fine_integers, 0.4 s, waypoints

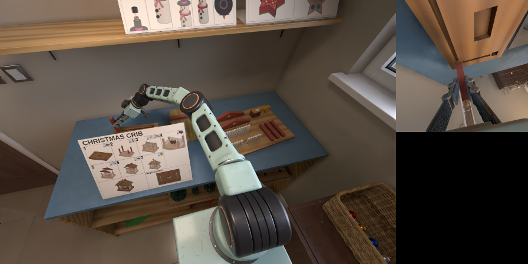R 690 413 102, 6 76 -65, -100 8 0, 17. Base. Head -14 51. Camera -7 116 769, 61 -15 -78, -24 -97 0
68987,41334,10207,-16267,17601,7562,1697,0,0,0,-2438,8942

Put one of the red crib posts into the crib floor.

68992,41343,10109,-16304,17478,7630,3252,-9,4,0,-2427,8915
